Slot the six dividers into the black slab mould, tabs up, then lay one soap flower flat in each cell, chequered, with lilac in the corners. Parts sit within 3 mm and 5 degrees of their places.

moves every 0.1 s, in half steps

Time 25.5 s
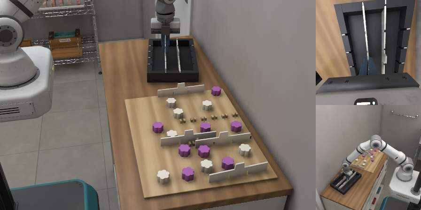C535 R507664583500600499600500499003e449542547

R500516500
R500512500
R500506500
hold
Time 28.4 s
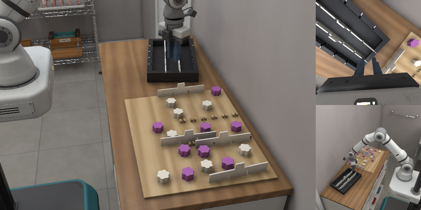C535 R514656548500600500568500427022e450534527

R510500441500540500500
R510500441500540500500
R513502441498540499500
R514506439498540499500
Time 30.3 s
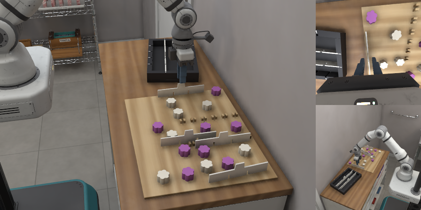C535 R519662521500600500519500402022e456536514

R499530502
R499538502501502498500
R499534502
R500520500
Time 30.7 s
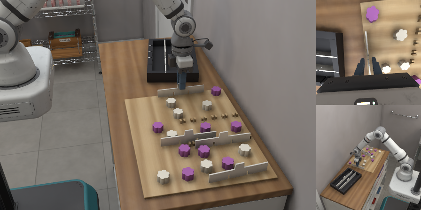C535 R519669522500600500518500402022e459540514

R498508499
hold
R500500500
hold
R500500500500500500478
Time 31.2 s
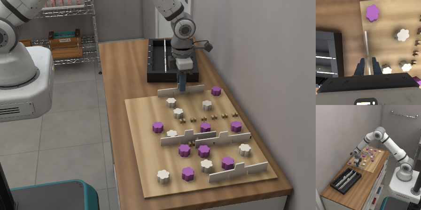C535 R519670522500600500518500402022e459540514

hold
hold
hold
hold
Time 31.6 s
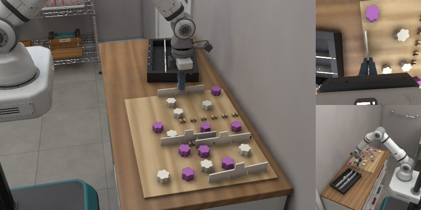C535 R519670522500600500518500402004e459540514

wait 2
R500496500
R500490500
R500476500
R498462499
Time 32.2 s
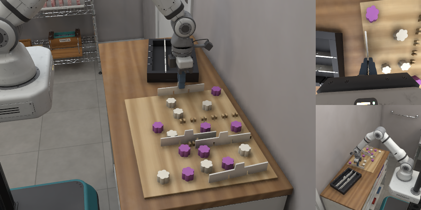C535 R519668522500600500518500402003e458539514

R498446499
R498434503
R498430524499502502500
R497436549499504502500
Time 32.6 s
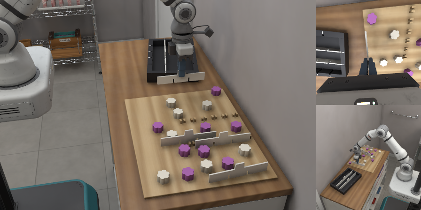C535 R519656523500600500517500402003e452533514

R495456578500506500500
R493478597500506500500
R492492608500508500500
R491498610500508500500
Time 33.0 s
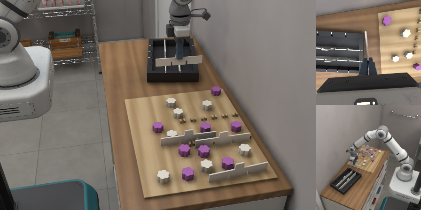C535 R518649542500600499513499401003e449531523

R491500610502508501500
R492500608503508499500
R492500608501508498500
R492500608500508500500
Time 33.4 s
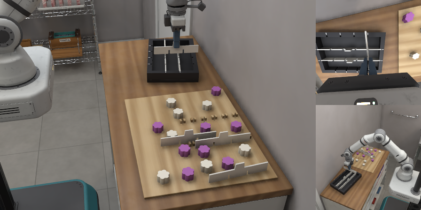C535 R517650564500600500507500400003e448535534

R491500610502506501500
R492502608502506501500
R492506608500508500500
R491510605500508500500
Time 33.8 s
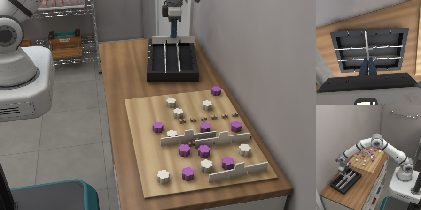C535 R515650584500600500502500400003e448541546

R493520590
R495524570503504499500
R498522540
R499516518
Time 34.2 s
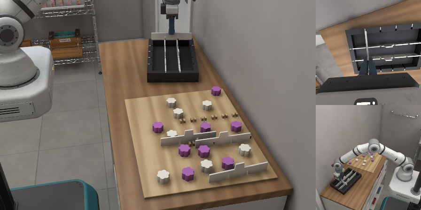C535 R514654602500600500498500400003e449549554

hold
R498502499
hold
hold
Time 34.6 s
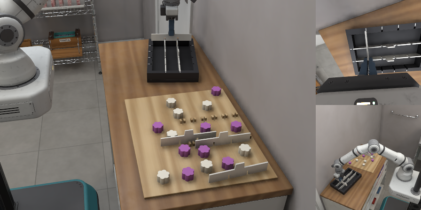C535 R514656602500600500498500400003e450549555

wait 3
R500506500498500499500
R500514500
R499520502
R500522500
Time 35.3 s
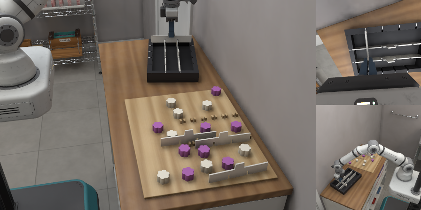C535 R514657602500600500498500400003e450550555

R500520500
R500518500
R501510498
R502504497
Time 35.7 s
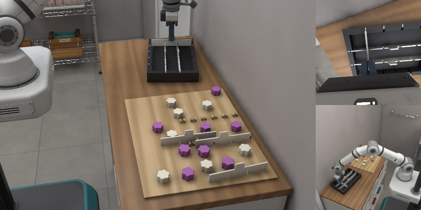C535 R514662602500600500498500400003e451552556

R502502501
R500502504
hold
R497500501
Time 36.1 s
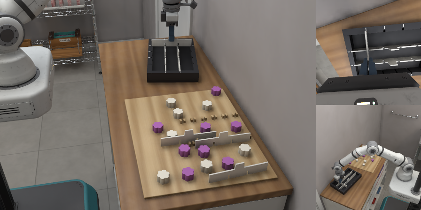C535 R514662603500600499498499400003e451553556

R497500498
R498500496
R499502497
R502504501
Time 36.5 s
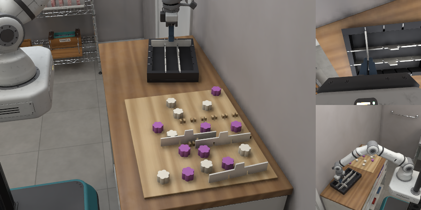C535 R514662602500600500498500400003e451552556

R502508501
R500514500
R500518500
R500518500
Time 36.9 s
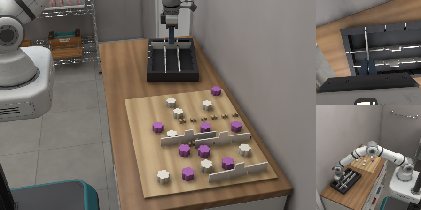C535 R514665602500600500498500400003e452554557

R500516500
R498514499
R498512499
R500508500
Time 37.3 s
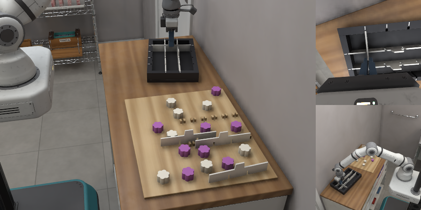C535 R514668602500600500498500400003e453556557

R500504500
hold
hold
R500500500500500500519
hold
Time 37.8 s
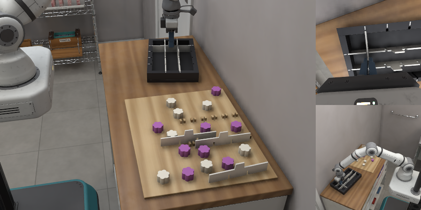C535 R514669603500600500498500400006e453556557

hold
hold
hold
hold
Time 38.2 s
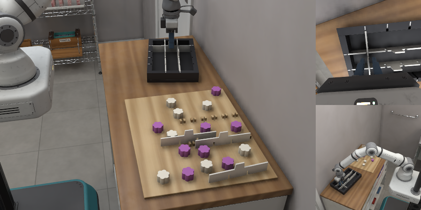C535 R514669603500600500498500400022e453556557

R500498500
R500494500
R500482500
R500468500
